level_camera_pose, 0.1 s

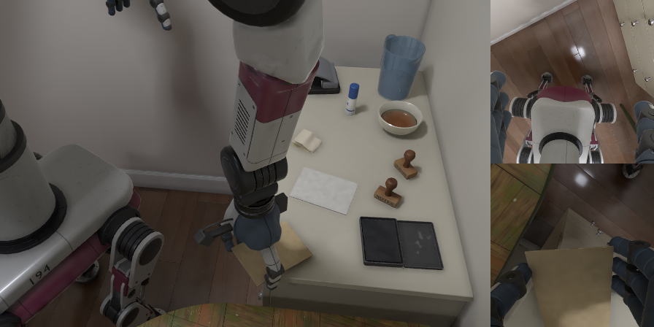R -1 678 432, 0 100 0, -52 0 85, 80, tips 0 -52 145, 23 46 147, 0 46 147, -23 46 147. L -245 501 959, 0 100 0, 81 0 -59, 126, tips 0 76 145, 23 -74 147, 0 -74 147, -23 -74 147. Camera 694, -2 72 70, 100 3 0
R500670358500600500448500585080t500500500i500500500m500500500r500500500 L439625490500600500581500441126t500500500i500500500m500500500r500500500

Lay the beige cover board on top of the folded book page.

R500661358500600500448500586065t500513500i500494500m500492500r500494500
